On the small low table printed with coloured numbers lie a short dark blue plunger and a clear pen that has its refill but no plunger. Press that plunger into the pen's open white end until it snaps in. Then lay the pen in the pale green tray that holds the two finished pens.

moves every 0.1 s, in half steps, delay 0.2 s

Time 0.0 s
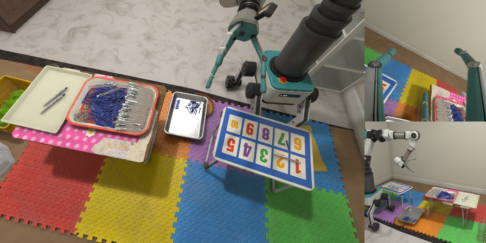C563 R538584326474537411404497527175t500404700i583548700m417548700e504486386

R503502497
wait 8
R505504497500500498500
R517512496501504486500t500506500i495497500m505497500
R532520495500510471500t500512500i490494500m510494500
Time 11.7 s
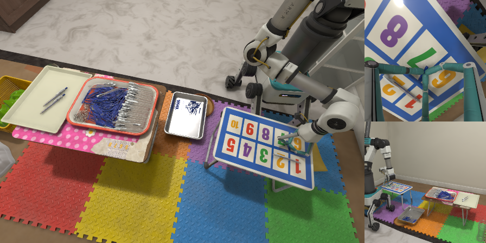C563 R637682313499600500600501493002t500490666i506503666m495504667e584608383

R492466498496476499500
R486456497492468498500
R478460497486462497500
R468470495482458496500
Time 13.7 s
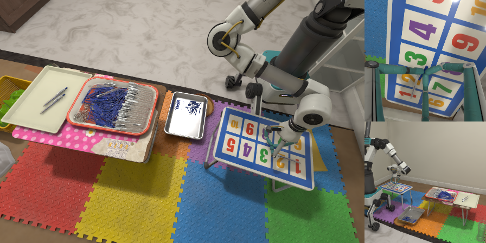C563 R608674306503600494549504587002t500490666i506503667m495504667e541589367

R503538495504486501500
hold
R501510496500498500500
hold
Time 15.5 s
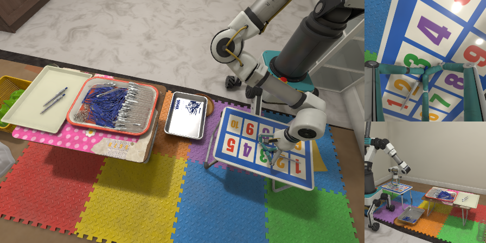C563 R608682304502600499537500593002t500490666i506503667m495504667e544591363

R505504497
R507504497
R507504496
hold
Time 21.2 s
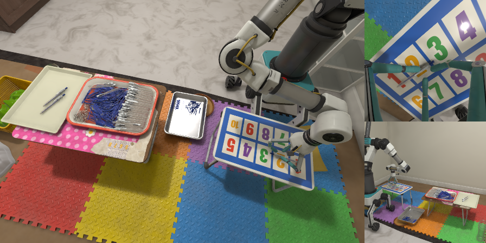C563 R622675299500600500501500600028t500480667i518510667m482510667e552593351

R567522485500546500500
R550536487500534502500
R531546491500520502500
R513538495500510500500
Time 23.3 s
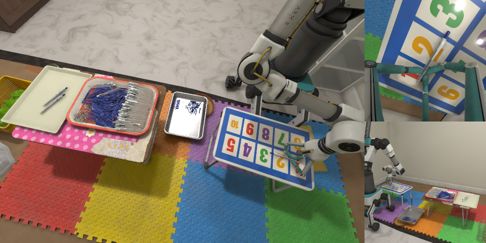C563 R636682294500600500533500594008t500486667i507505667m493505668e567600350

Rt500504498i496497497m504497497
Rm505497496
Rt500505498i495497497
R500506498i496497498e472484487
Rm504496498e458468461
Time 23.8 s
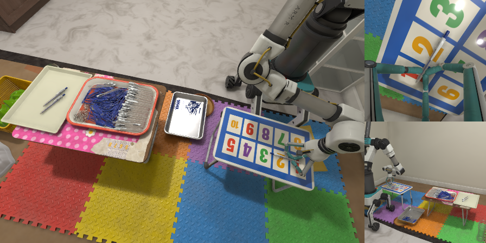C563 R636682294500600500533500594004t500486667i505504667m495504667e567600350

Re448454443
Rt500504498e447448436
Re452446433
Re458442433
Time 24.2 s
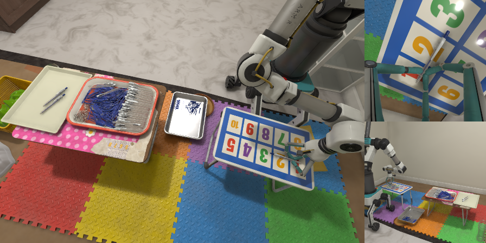C563 R636682294500600499533501594004t500487667i505504667m495504667e562594341

Re462440432
Re468438433
R500506500502500500500e475436433
Re480434434
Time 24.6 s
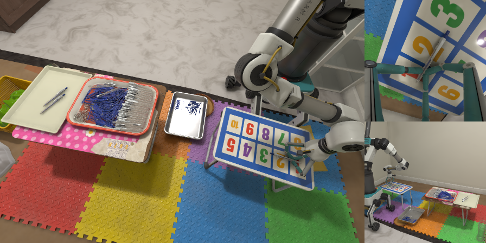C563 R636682294500600499533501594004t500487667i505504667m495504667e557585329

R498502500499500496500e471436448
R496488501494500480500e441448490
R494476501491500467500
R494464501487500458500
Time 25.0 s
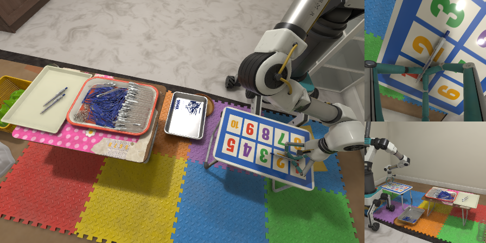C563 R636681294503600498533501594004t500487667i505504667m495504667e554576320

R494462501486500456500
R491462502484500453500m504497497
R487464503484500453500
R483466504484498455500
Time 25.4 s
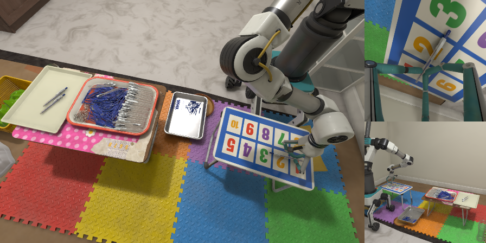C563 R637674294528596490534500594004t500487667i505504667m495503667e539571329

R480468506484498455500
R480470506484500453500
R478472507484500453500
R473474508484500453500
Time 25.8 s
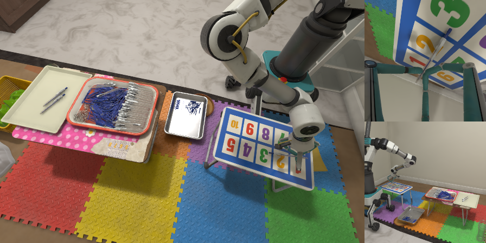C563 R635667295552584481533500594004t500487667i505504667m495504667e527565342

R472476508484500453500
R469478509484500453500
R469480509484500453500
R465482510484500453500
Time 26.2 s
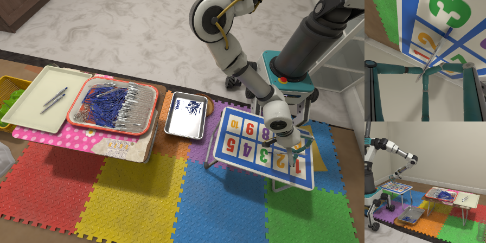C563 R632661296572565474533500594004t500487667i505504667m495504667e520562352

R465486510484500453500
R463486510484500453500
R463490510484500453500
R462492512484500453500
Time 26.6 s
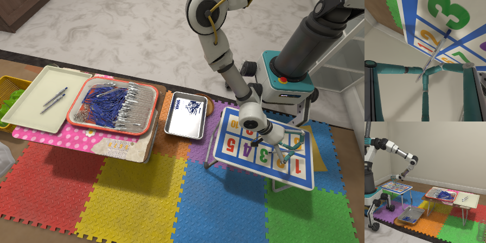C563 R627656298586541470533500594004t500487667i505504667m495504667e519562359

R462496512484500453500
R460498513484500453500
R467502511485500460500
R478508507
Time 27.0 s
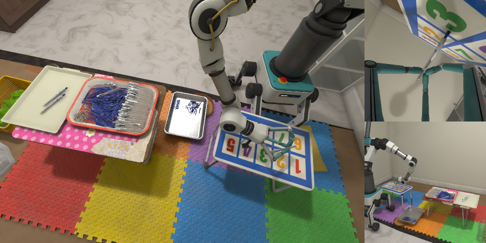C563 R621652300594513467533500594004t500487667i505504667m495504667e523569361

R489512502
R496514499499500496500
R502516500
hold
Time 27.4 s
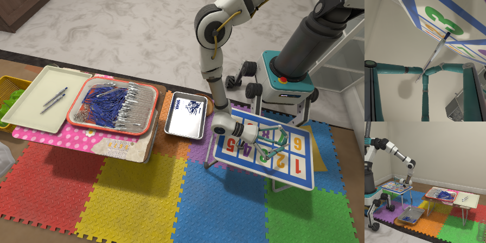C563 R618652301594501467533501594004t500487667i504504667m495503668e527574361

hold
hold
hold
hold
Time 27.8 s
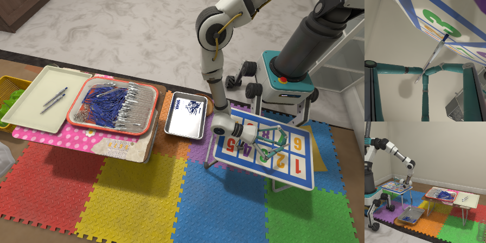C563 R618653301594501467533500594003t500487666i504504667m495503668e528575360

hold
hold
hold
hold
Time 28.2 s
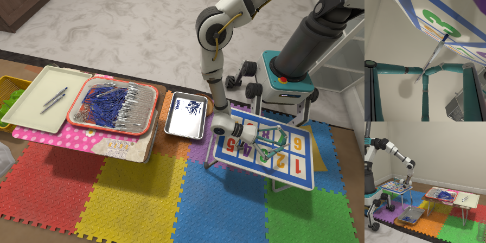C563 R618653301594501467533500594003t500487666i504504667m495503668e528575360

R500510498
R500514498
hold
R502510499
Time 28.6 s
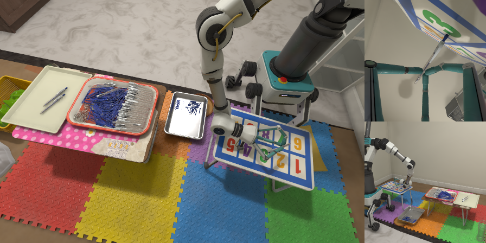C563 R618654301594501467533500594003t500487666i504504667m495503668e528575360

hold
hold
hold
hold
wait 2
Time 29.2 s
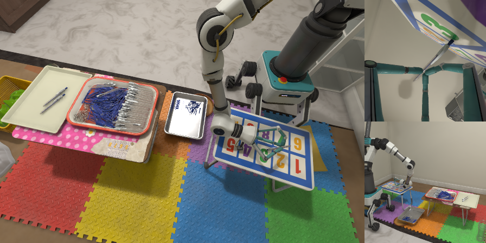C563 R618654301594501467533500594003t500487666i504504667m495503668e528576360

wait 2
R500478500504500509500
R499450498506500518500
R491426494506502528500
R484420490506502534500
R469430483503504540500
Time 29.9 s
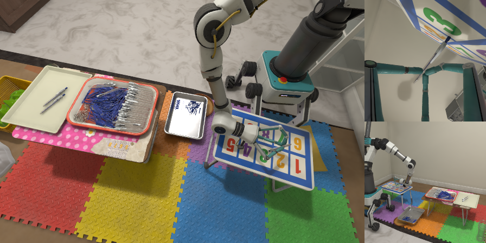C563 R618649301594508467533500594003t500487666i504504667m495503668e521567363

R458444476500504543500
R448460469498504545500
R442472466498504545500
R439480463495502546500
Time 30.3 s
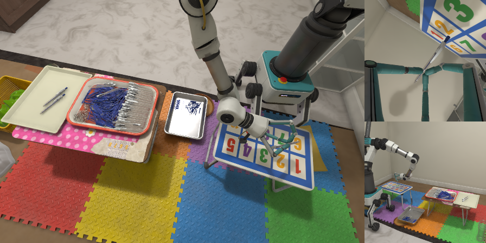C563 R612639298589530465535507593003t500487666i504504667m495503668e511549367

R437486461494502546500
R434490458494504546500
R434492456494504544500
R440492457494502542500
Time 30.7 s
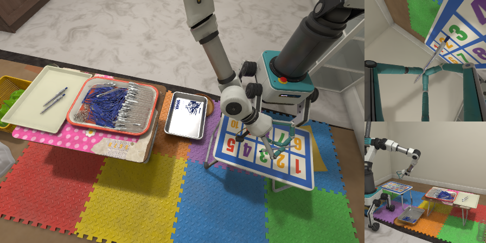C563 R601637292577552462533519592003t500487666i504504667m495503668e507538369

R447492461495502538500
R454494467496500534500
R461498474497500530500
R464500477498500526500
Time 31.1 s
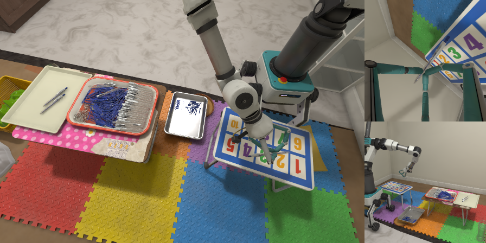C563 R590636286562567459528530591003t500487666i504504667m495503668e506531367

R468500480498500524500
R468502480498500524500e494454499
R466504480498500526500e497458495
R460508478500500527500
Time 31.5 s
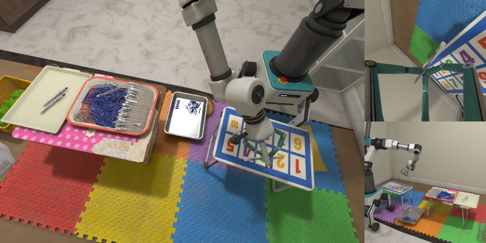C563 R583636281550575457523536590003t500487666i504504667m495503668e506524361

R453508475500500529500
R446506469500500535500e496468507
R439506463499500541500e495488519
R430504457497500547500e494498525
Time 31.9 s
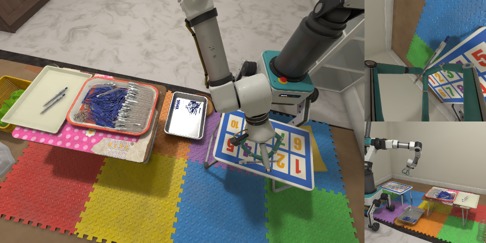C563 R576637278538581456517541590003t500487666i504504667m495503668e507518354

R428504455497502549500e495506523
R430502455497502549500
R432504456499500549500
R434504456499500549500
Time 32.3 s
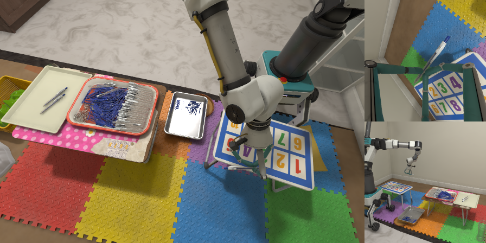C563 R564637272517587454506545589003t500488666i504504667m495503668e507519352

R436504456499500549500
R438506459499500549500
R440504459500500545500
R457504472501500533500
